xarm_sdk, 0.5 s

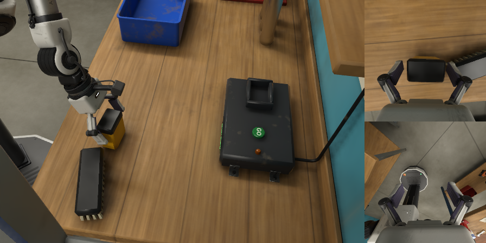R 564 -248 298, 0 0 -100, 0 -100 0, 96. L 503 365 55, 32 25 -91, 62 -79 0, 96. Camera 1017 198 726, -50 37 -78, 59 81 1
right.set_servo_cartesian([563.6, -247.9, 298.1, 180.0, 0.1, 0.0])
right.set_gripper_position(850)
left.set_servo_cartesian([502.8, 365.0, 54.9, 179.9, -23.9, 38.1])
left.set_gripper_position(850)

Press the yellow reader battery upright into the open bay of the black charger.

right.set_servo_cartesian([563.7, -247.8, 298.0, 180.0, 0.1, 0.0])
left.set_servo_cartesian([501.9, 364.1, 55.8, 179.9, -24.0, 38.1])
